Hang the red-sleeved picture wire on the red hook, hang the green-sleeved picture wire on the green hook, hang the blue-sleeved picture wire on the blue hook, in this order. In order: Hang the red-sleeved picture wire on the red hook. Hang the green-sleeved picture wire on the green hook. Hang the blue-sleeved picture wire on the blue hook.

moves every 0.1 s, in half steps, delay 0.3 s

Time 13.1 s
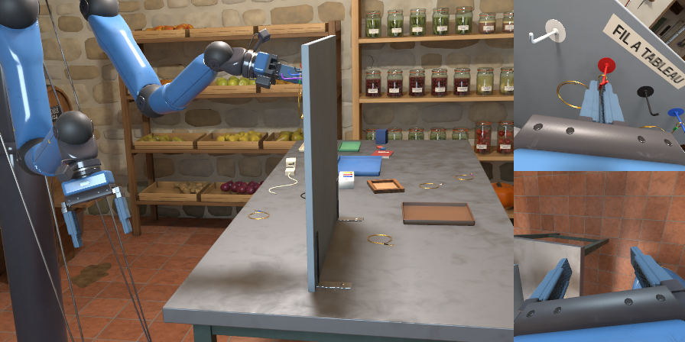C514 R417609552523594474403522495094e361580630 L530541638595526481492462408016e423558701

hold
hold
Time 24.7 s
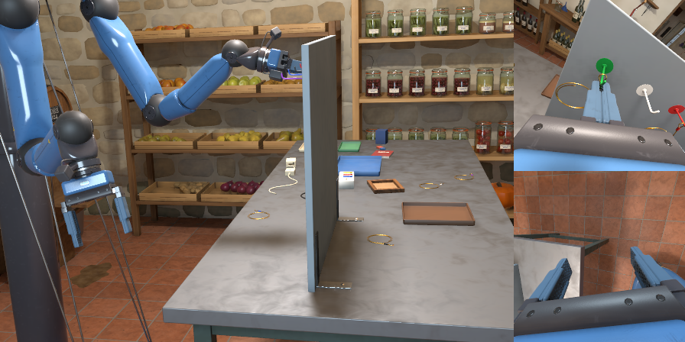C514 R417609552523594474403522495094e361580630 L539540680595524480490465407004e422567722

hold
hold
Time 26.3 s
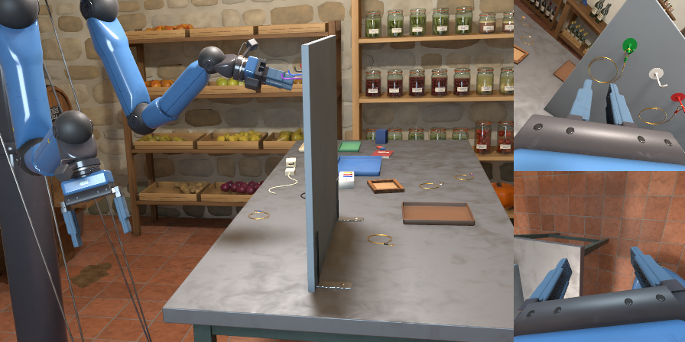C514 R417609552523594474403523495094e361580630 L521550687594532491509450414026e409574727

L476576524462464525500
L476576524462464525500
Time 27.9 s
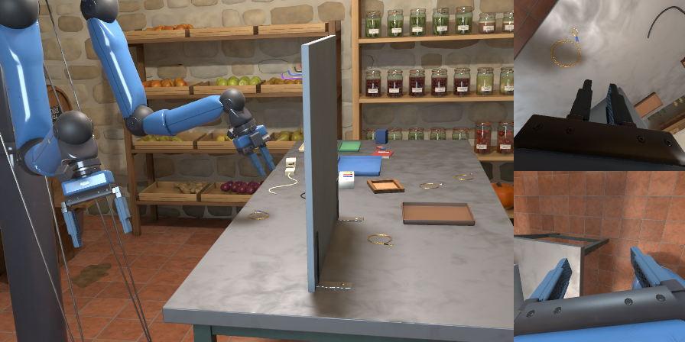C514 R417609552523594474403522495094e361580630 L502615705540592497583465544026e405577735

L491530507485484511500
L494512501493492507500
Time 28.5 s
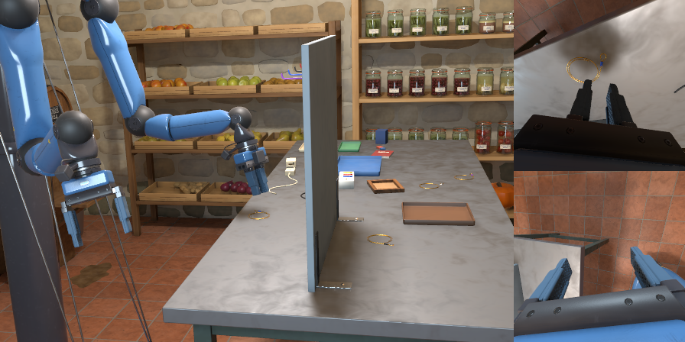C514 R417609552523594474403522495094e361580630 L496632709524595478568500573026e404577739

L500528502
L500542502500502500500
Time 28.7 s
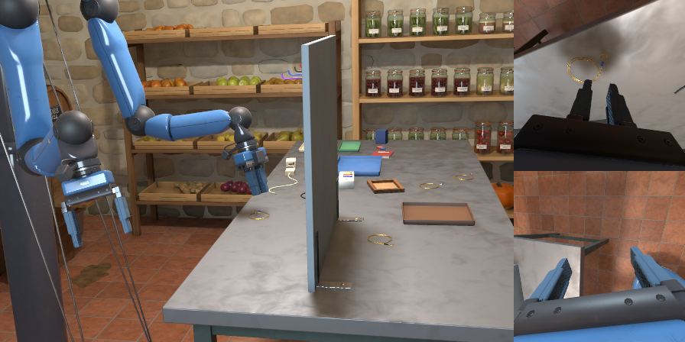C514 R417609552523594474403522495094e361580630 L496632709524595478568500573026e404577739

L500548502
L500542502
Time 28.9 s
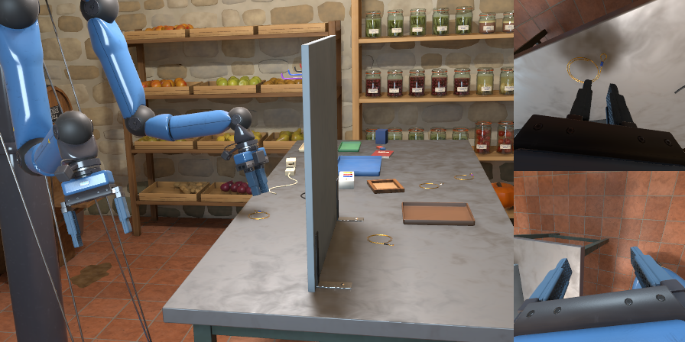C514 R417609552523594474403522495094e361580630 L496633709524594478569500573026e404577739

L500534500
L500522500
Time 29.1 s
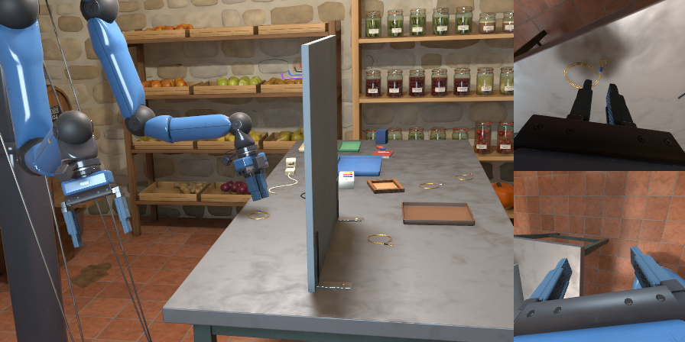C514 R417609552523594474403522495094e361580630 L496638709524594478569500572019e404577739

L500514500
hold
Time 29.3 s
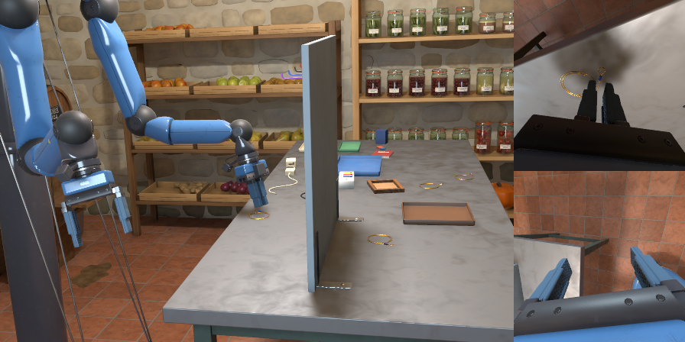C514 R417609552523594474403522495094e361580630 L497643709524595478569500572014e405577739

hold
hold
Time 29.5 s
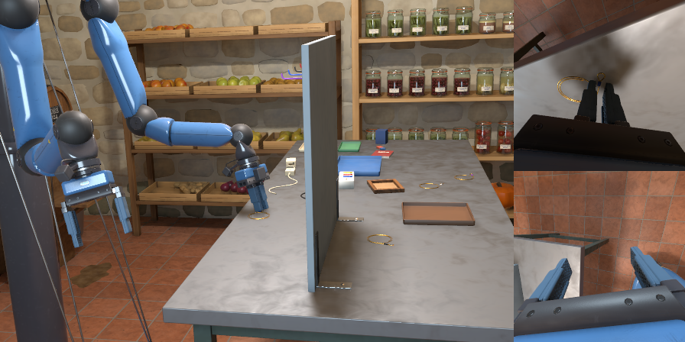C514 R417609552523594474403522495094e361580630 L497645709524594478569500572014e405577738

L498506500500500500486
hold
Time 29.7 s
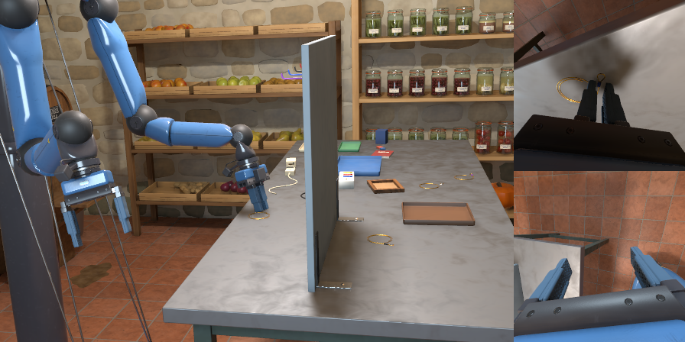C514 R417609552523594474403523495094e361580630 L497645709524594477569500572014e406577738

hold
hold
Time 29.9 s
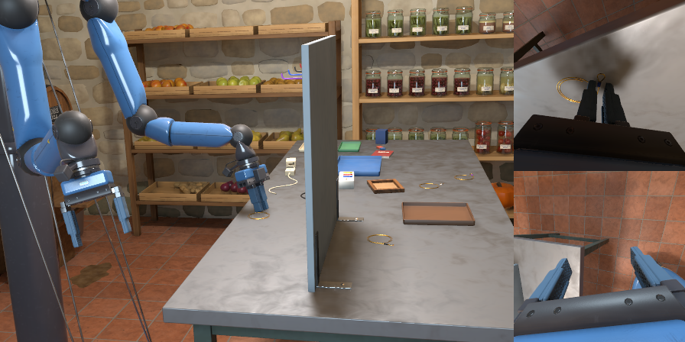C514 R417609552523594474403523495094e361580630 L497645709524594477569500572014e406577738

hold
L502506502
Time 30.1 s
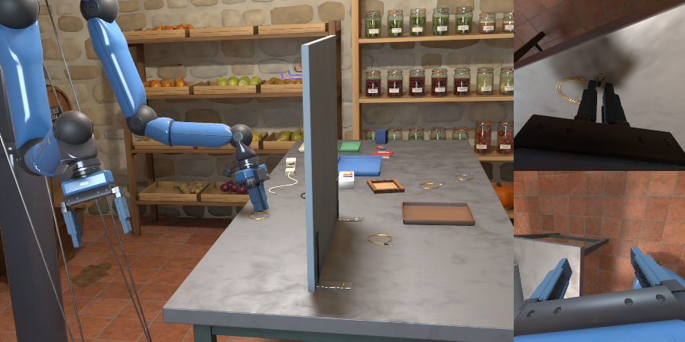C514 R417609552523594474403523495094e361580630 L497645709524594477569500572014e405577739

hold
hold
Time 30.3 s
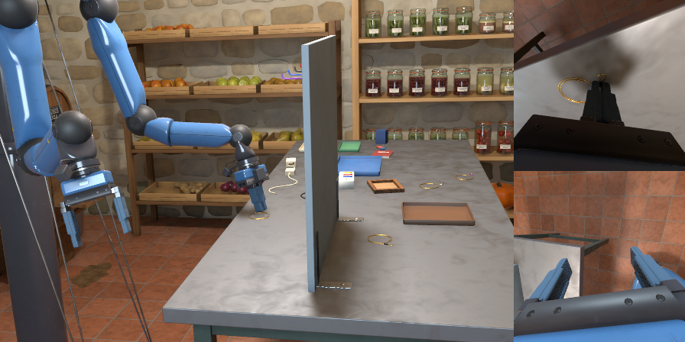C514 R416609552523594474403523495094e361580630 L496645709524594477569500572004e405577738

hold
L500494502
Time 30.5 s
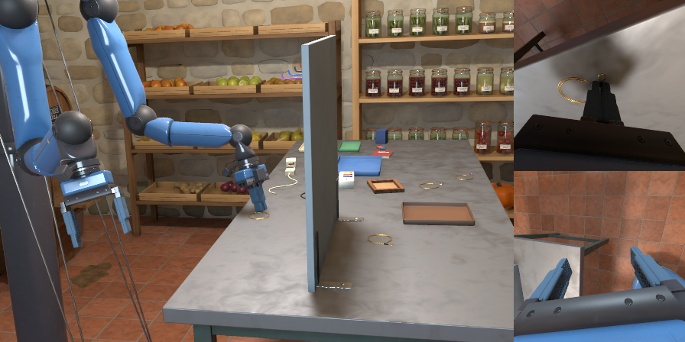C514 R417609552523594474403523495094e361580630 L496645709524594477569500572004e405577738

L500478502
L502452500
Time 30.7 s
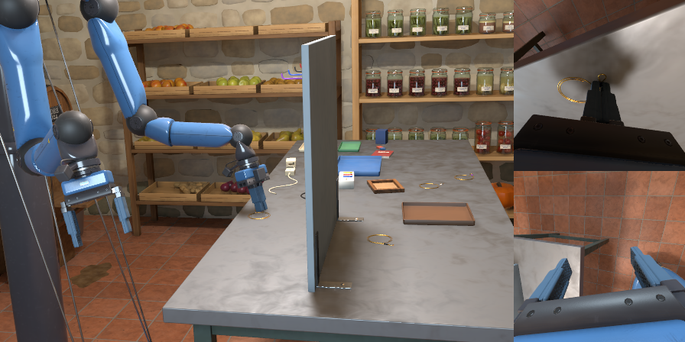C514 R417609552523594474403523495094e361580630 L497645709524594477569500572004e405577738

L500432496500502500500
L501416484506510496500
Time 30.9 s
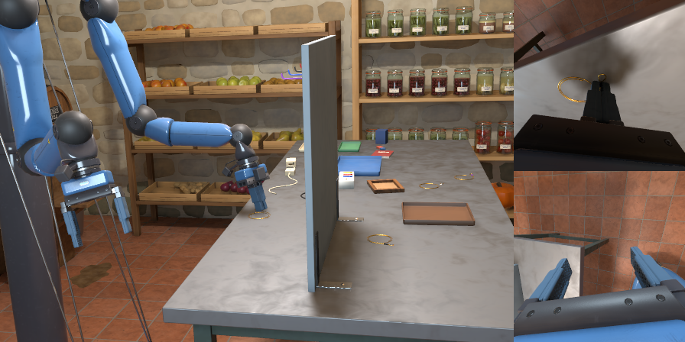C514 R417609552523594474403522495094e361580630 L497644709524594477569499572004e405577739

L501412466513520493500
L503420446519530490500
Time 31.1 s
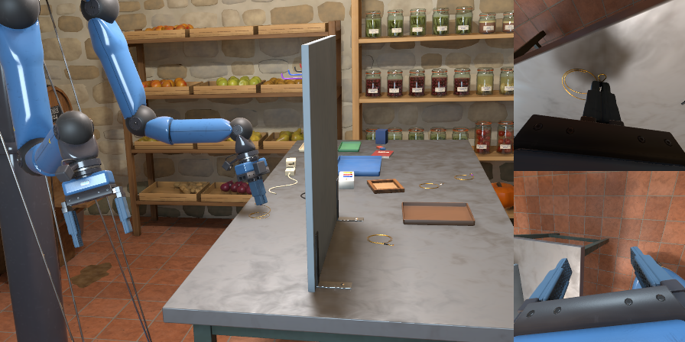C514 R417609552523594474403522495094e361580630 L497638709524594477569499572004e404577739

L508428433525540486500
L508434427527544486500
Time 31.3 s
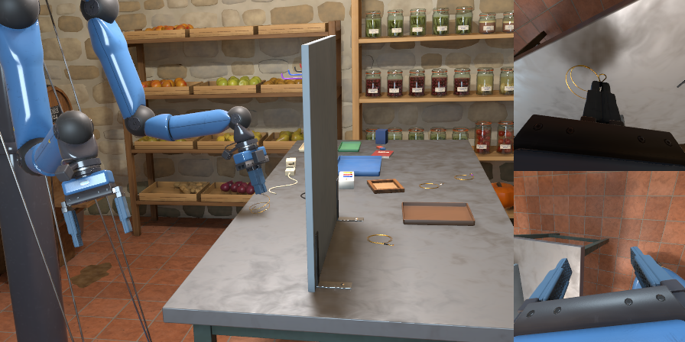C514 R417609552523594474403522495094e361580630 L497629707525594479573496568004e404577738

L508434425529544483500
L508432425529542483500
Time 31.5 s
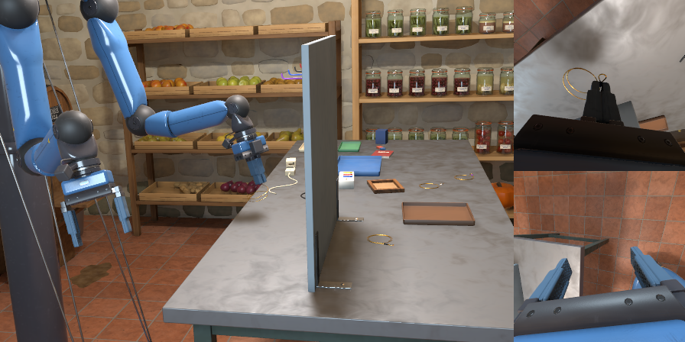C514 R417609552523594474403522495094e361580630 L497620700527595484581487558004e406577736

L506432425527542484500
L506432425527544486500
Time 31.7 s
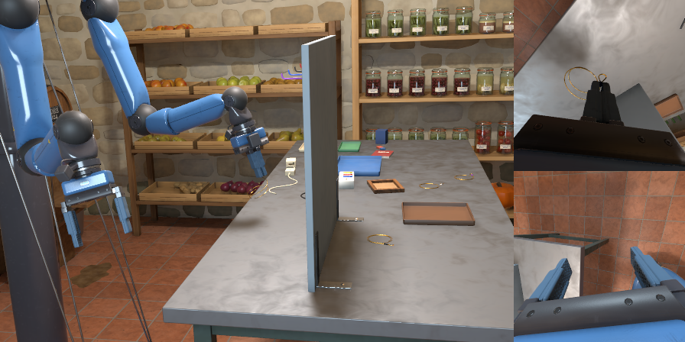C514 R417609552523594474403522495094e361580630 L498613692531595489588476541004e408575732

L508432425527544484500
L510432425527542484500
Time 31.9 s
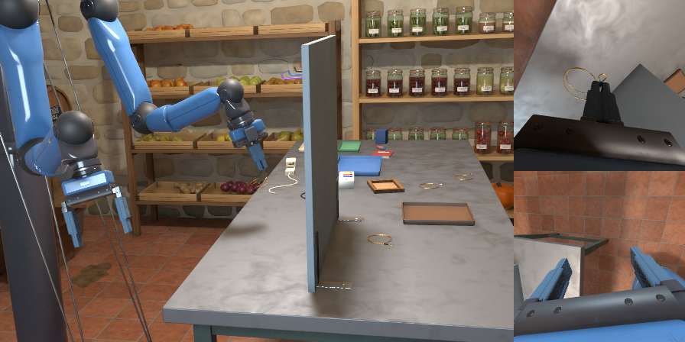C514 R417609552523594474403522495094e361580630 L499605684536593494591467524004e411574727

L510432425527542484500
L508432425527542484500
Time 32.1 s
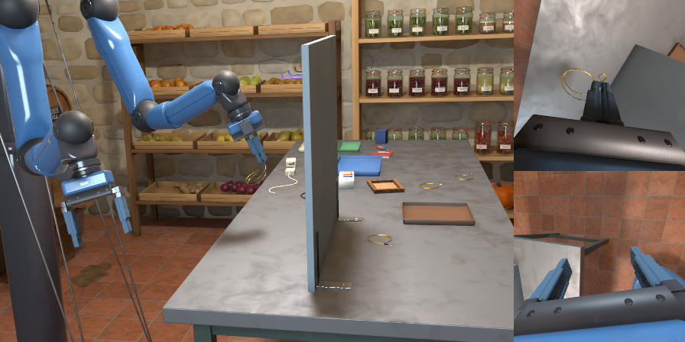C514 R417609552523594474403522495094e361580630 L499598676540592497592460504004e413571722

L505432423529544483500
L507430423529544483500
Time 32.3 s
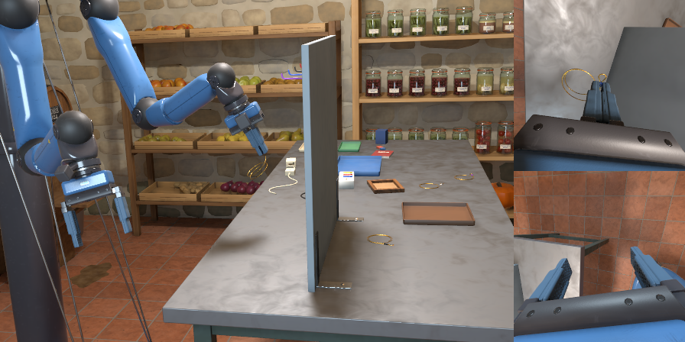C514 R417609552523594474403522495094e361580630 L500590667546589499588455485004e415569716

L507430423527544484500
L507430421527542484500
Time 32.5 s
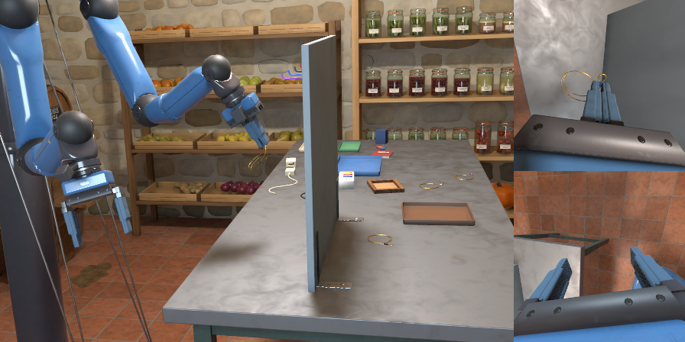C514 R417609552523594474403522495094e361580630 L501583659551586501581452466004e417566710

L507430421527542484500
L507430421527544484500
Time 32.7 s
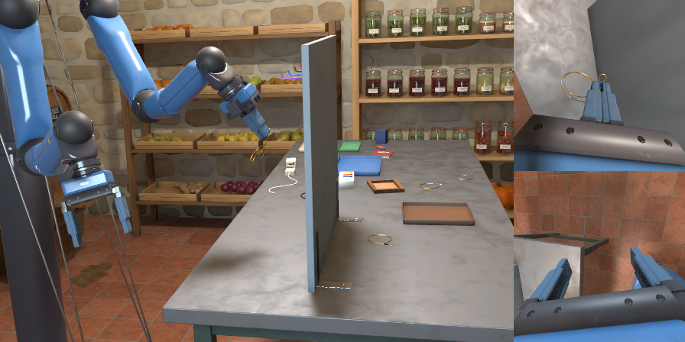C514 R417609552523594474403522495094e361580630 L502575650557582501571452448004e418562704

L507430421527544484500
L507430421527544484500
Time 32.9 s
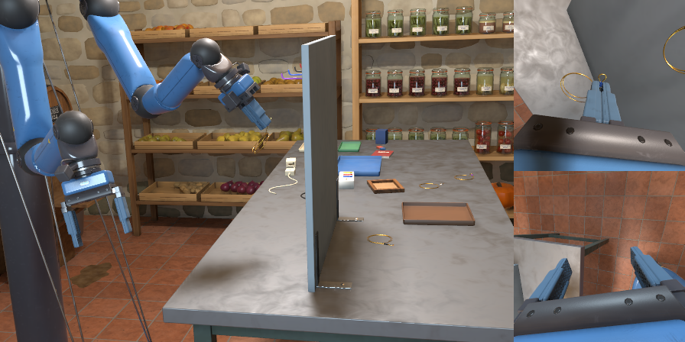C514 R417609552523594474403522495094e361580630 L503568641562579500558454433004e419558698

L505432421527544484500
L505430421527544484500
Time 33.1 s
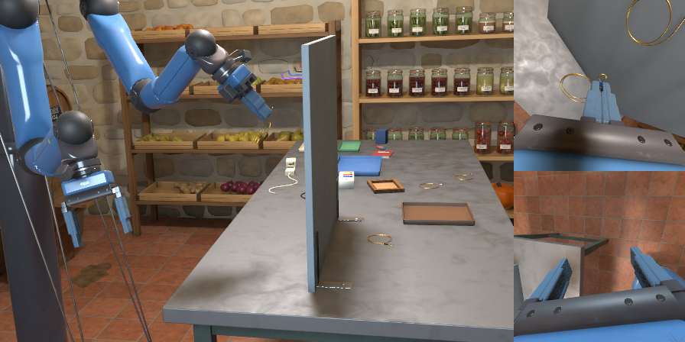C514 R417609552523594474403522495094e361580630 L503560633566575497543459419004e420553692

L505432421527542484500
L506436425525540484500
